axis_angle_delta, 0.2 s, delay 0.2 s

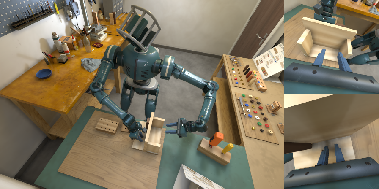R 482 152 54, 0 43 -90, 100 4 1, 20. L 415 310 158, 3 -82 -57, -100 -3 0, 40. Base. Camera 905 227 978, -66 -14 -74, -27 96 5

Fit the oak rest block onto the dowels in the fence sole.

right position: -0.1 0.0 2.8; rotation: -0.09 0.99 0.11 0.6; gripper: 2.0
left position: 0.0 0.0 0.1
base: 0.0 0.0 0.0
